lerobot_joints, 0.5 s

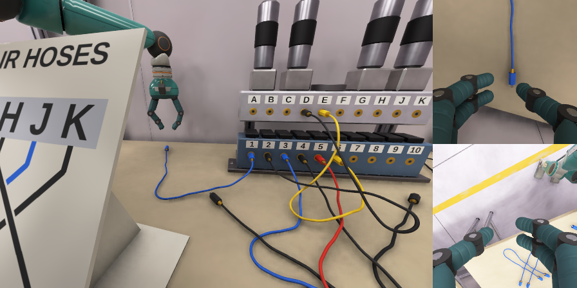R joints 119 120 -83 117 116 -109 -82, 268 -451 307, -1 0 -100, -29 96 1, 26, tips 0 -22 145, 12 21 146, -12 21 147. L joints 58 95 -56 84 100 -82 -30, 417 556 103, 0 0 -100, -83 55 0, 26, tips 0 22 146, 12 -21 147, -12 -21 146. Torso joints 479. Base. Head 46 20. Camera 173 67 224, 65 67 -35, 72 -70 0
{"right_j1.pos": 118.6, "right_j2.pos": 119.6, "right_j3.pos": -83.5, "right_j4.pos": 116.8, "right_j5.pos": 115.7, "right_j6.pos": -108.9, "right_j7.pos": -81.8, "right_grip.pos": 21, "right_thumb_x.pos": 0.0, "right_thumb_y.pos": -22.4, "right_thumb_z.pos": 145.3, "right_index_x.pos": 11.5, "right_index_y.pos": 20.8, "right_index_z.pos": 146.3, "right_middle_x.pos": -11.5, "right_middle_y.pos": 21.3, "right_middle_z.pos": 146.7, "left_j1.pos": 57.8, "left_j2.pos": 95.3, "left_j3.pos": -55.9, "left_j4.pos": 83.7, "left_j5.pos": 99.9, "left_j6.pos": -81.6, "left_j7.pos": -29.7, "left_grip.pos": 21, "left_thumb_x.pos": 0.0, "left_thumb_y.pos": 22.3, "left_thumb_z.pos": 145.6, "left_index_x.pos": 11.5, "left_index_y.pos": -21.1, "left_index_z.pos": 146.8, "left_middle_x.pos": -11.5, "left_middle_y.pos": -21.0, "left_middle_z.pos": 146.4, "t1.pos": 479.2, "forward.pos": 0.0, "left.pos": 0.0, "turn_left.pos": 0.0, "pan.pos": 45.8, "tilt.pos": 20.2}

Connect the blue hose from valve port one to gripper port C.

{"right_j1.pos": 118.7, "right_j2.pos": 119.7, "right_j3.pos": -83.3, "right_j4.pos": 116.8, "right_j5.pos": 115.8, "right_j6.pos": -109.1, "right_j7.pos": -81.8, "right_grip.pos": 21, "right_thumb_x.pos": 0.0, "right_thumb_y.pos": -22.5, "right_thumb_z.pos": 145.3, "right_index_x.pos": 11.5, "right_index_y.pos": 20.1, "right_index_z.pos": 146.2, "right_middle_x.pos": -11.5, "right_middle_y.pos": 21.4, "right_middle_z.pos": 146.7, "left_j1.pos": 56.4, "left_j2.pos": 91.6, "left_j3.pos": -59.8, "left_j4.pos": 71.8, "left_j5.pos": 100.2, "left_j6.pos": -77.8, "left_j7.pos": -35.8, "left_grip.pos": 21, "left_thumb_x.pos": 0.0, "left_thumb_y.pos": 22.7, "left_thumb_z.pos": 145.6, "left_index_x.pos": 11.5, "left_index_y.pos": -20.9, "left_index_z.pos": 146.7, "left_middle_x.pos": -11.5, "left_middle_y.pos": -20.6, "left_middle_z.pos": 146.3, "t1.pos": 478.6, "forward.pos": 0.0, "left.pos": 0.0, "turn_left.pos": 0.0, "pan.pos": 45.7, "tilt.pos": 20.2}
